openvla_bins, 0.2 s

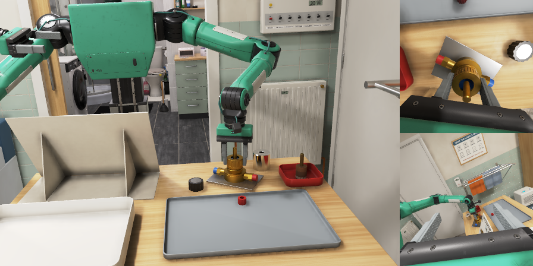R -432 -261 1057, 100 4 -3, -5 53 -85, 110. L 114 91 1203, 4 95 32, -98 -3 20, 52. Base. Camera 551, -4 -94 -32

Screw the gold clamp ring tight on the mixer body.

128 128 128 128 128 128 255 128 128 128 133 208 154 97 128 128 128
